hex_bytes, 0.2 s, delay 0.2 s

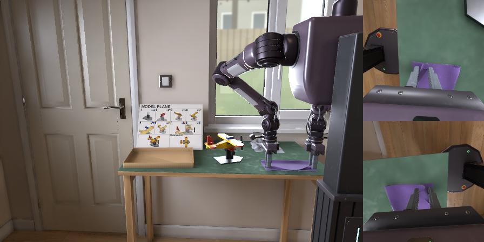R 647 491 1175, 0 100 0, -8 0 -100, 22. L 432 490 1194, 0 100 0, 8 0 100, 22. Base. Camera 514, 0 21 98, 100 1 0

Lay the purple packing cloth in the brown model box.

7C083769B8167E7951CCB7C08BC6977F57EE941CCC800800800
